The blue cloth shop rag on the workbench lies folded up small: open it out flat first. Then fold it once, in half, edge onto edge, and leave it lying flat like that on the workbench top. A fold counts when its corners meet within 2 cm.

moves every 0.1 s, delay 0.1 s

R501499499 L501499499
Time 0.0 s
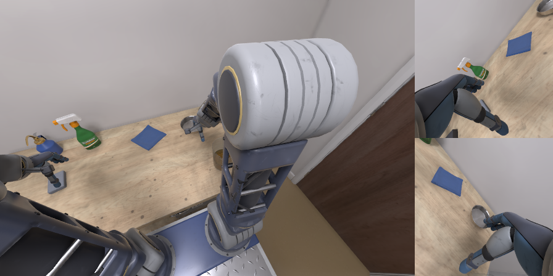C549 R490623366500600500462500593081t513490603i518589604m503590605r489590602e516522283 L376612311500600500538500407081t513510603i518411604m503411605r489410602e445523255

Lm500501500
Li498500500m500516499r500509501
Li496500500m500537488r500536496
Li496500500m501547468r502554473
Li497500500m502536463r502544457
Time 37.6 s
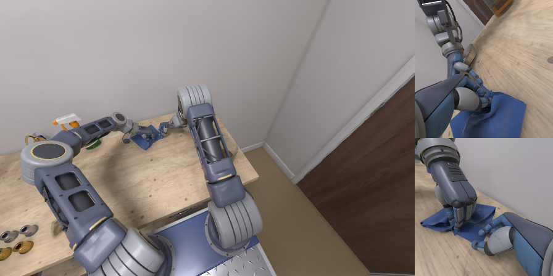C549 R429667401457581461433500574006t513526605i513552605m505537562r492534555e489571351 L416666390503600501410503456000t513463604i514452606m505463558r492466552e387591305

L493482502r500500498
L493482502m500500497r500500498
L495485501r500500498
L497491500m500500498r500499498
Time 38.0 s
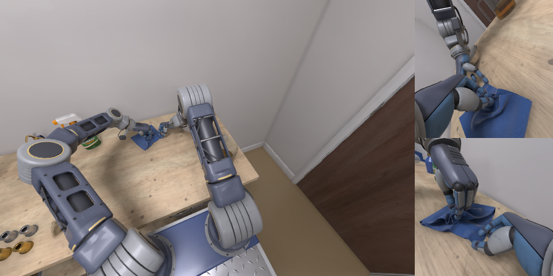C549 R429667401457581461433500574006t513526605i513552605m505537562r492534555e489571351 L413660391503600501411503455000t513463604i514452606m505463555r492466550e387588305

Lm500500498r500499498
Lm500499498
Lr500499499
Ri499503500
Lr500499499
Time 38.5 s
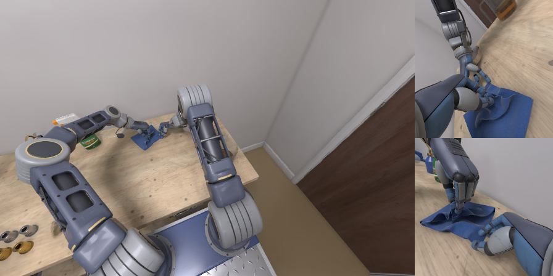C549 R429667401457581461433500574006t513526605i513552605m505537562r492534555e489571351 L413658391503600501411503455000t513463604i514452606m505462553r492465547e387588305

R501500499501498500500i499504500 L500498500
R501499499503494499500 L497497501500499500500
R500497500505489499500 L495495502500497500500
R500496500507485499500 L493494502500496501500
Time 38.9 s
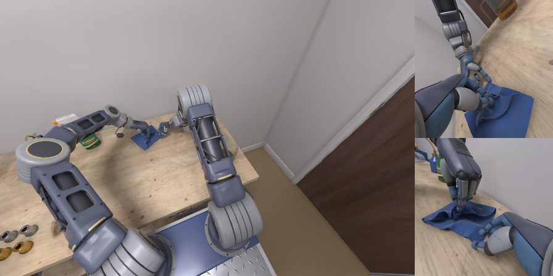C549 R430667400461583461426497567008t513526605i513555605m505537562r492534555e490572351 L412658392503600501412503453000t513463604i514452606m505462553r492464547e389588304

R501495500509484499500 L492493502500496501500
R501494500509484498500i500499500 L492493502500497500500
R500494500508484498500i500498500 L492493502500497500500
R500495499508484499500 L492494502500496501500
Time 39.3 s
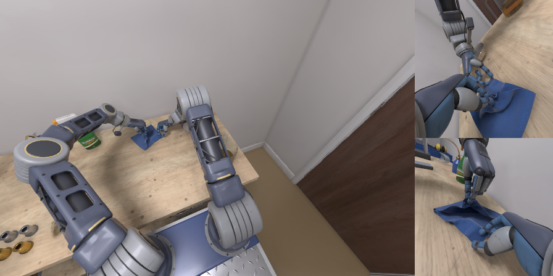C549 R430666401473589464412492546008t513526605i513555605m505537562r492534555e489574351 L409655393502600501414502449000t513463604i514452606m505462553r492464547e389587304

R500495499508484499500 L492494503500496501500
R500494498508484499500i500499500 L492495503500496500500
R500494498508483499500e493504499 L491497503500496500500
R500494497509483499500 L490498502500496500500
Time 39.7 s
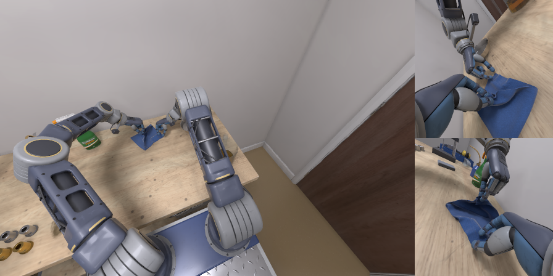C549 R431664401483593469403489522007t513526605i513553605m505537562r492534555e487575352 L405653394502600501418502443000t513463604i514452606m505462553r492464547e389586304

R500494497509484499500 L491499502500497501500
R500494497508484499500 L491500503500496501500
R499495496508484498500 L492501503500496500500
R499495495508484498500 L491502503500496500500
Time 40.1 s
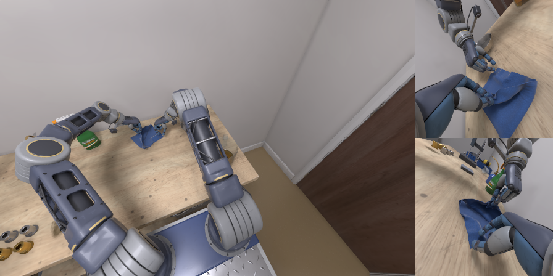C549 R431662400491597478401490496007t513526605i513553605m505537562r492534555e485575351 L400654396501600500421501439000t513463604i514452606m505462553r492464547e389587305

R499495495508484499500 L491502503500496501500
R499495495508484499500 L492503502500497501500
R499495494508484499500 L492504502500497500500
R499495494508484499500 L492504503500496500500
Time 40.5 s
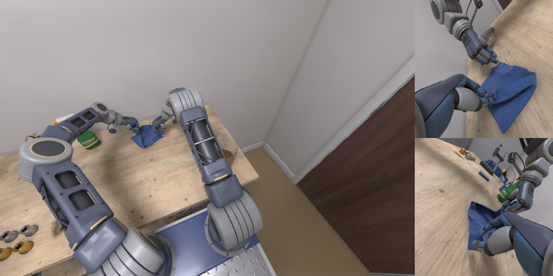C549 R430661398497599489405494471007t513526605i513553605m505537562r492534555e483575350 L396656397501600500424501435000t513463604i514452606m505462553r492464547e389589305

R499495495508484499500 L493503503500496501500
R500495495508486499500 L493502502500497501500
R500496496506489499500 L495502501500498500500
L498501500
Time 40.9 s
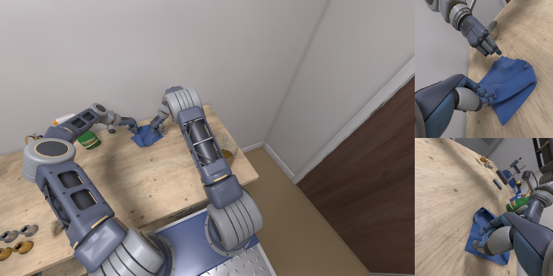C549 R430659397500600500413500451007t513526605i513553605m505537562r492534555e482573348 L393657399500600500427500431000t513463604i514452606m505462553r492464547e389591306

hold
R501500499500500500500
hold
R501499499500502500500t500491500i500509500 L500497498
R503498501500507500500t500487500i500512500 L501492496
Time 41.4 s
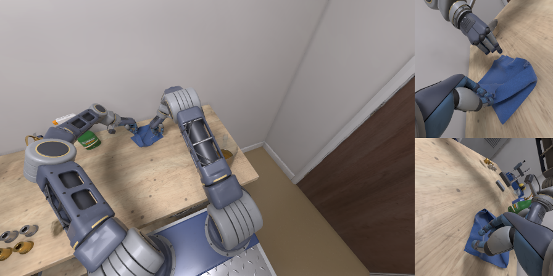C549 R430659397500600500413500451009t513524605i513555605m505537562r492534555e481573348 L393657399500600500428500431000t513463604i514452606m505462553r492464547e389591306

R504497502500513500500 L502488493500501500500
R505497502500516500500e501488493 L502485492
R505497502500518500500 L502485491500501500500
R505497502500518500500 L502484491500501500500
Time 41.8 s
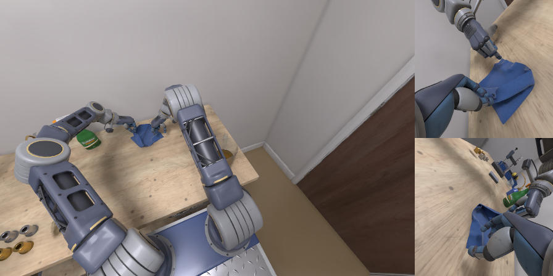C549 R432658398500600500404500472025t512513605i513565605m505537562r492534555e482568345 L393652396500600500427500432000t513463604i514452606m505462553r492464547e389586303

R506497503500518500500 L503484491500502500500
R506497503501518500500 L502484491
R505498502501518500500 L502484490500501500500e497492491
R504497502500518500500 L502484490500501500500
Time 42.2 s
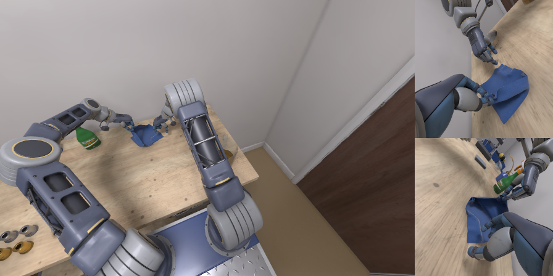C549 R434658400500600500400500499026t512513605i513565605m505537562r492534555e484562342 L394645392500600500425500434000t513463604i514452606m505462553r492464547e388581299

R504497502500518500500 L502486489500502500500
R504498502500518500500 L502486488
R504498501500517500500 L502487487500501500500
R504498501500517500500 L502488487500501500500
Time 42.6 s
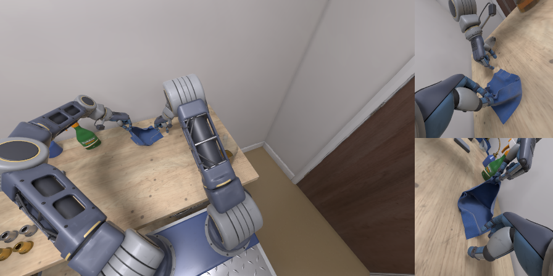C549 R435657401500600500403500526026t512513605i513565605m505537562r492534555e485558339 L395640387500600500424500435000t513463604i514452606m505462553r492464547e387576294

R503498501500518500500 L502488486500502500500
R502498501501518500500 L501489485
R502498501501518500500 L501490485500501500500
R503498501500518500500e493495492 L501490485500501500500
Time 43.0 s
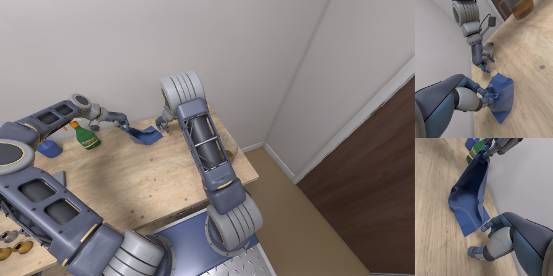C549 R436657402500600500414500551026t512513605i513565605m505537562r492534555e484555336 L395635381500600500423500437000t513463604i514452606m505462553r492464547e386571289

R502499500500517500500 L502491485500502500500
R502499500500515500500 L502492486
R502498500500512500500 L501494489
L501496494
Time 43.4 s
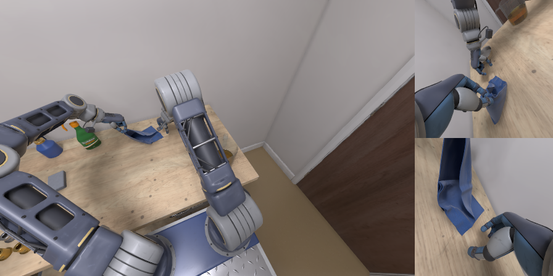C549 R436656402500600500428500570026t512513605i513565605m505537562r492534555e481553333 L395632377500600500421500438000t513463604i514452606m505462553r492464547e384568285

L501498498
hold
hold
hold
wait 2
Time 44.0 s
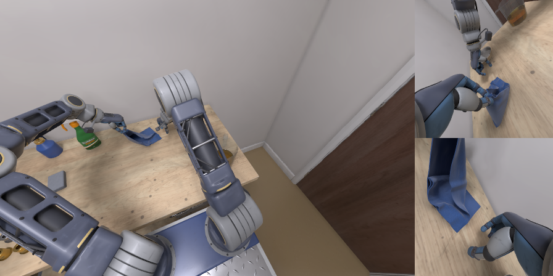C549 R436656402500600500429500570026t512513605i513565605m505537562r492534555e481553333 L395632376500600500421500438000t513463604i514452606m505462553r492464547e384568284

hold
R493499499501503500500
R484499497501506501500
R476499495501508501500
R472499495501508501500
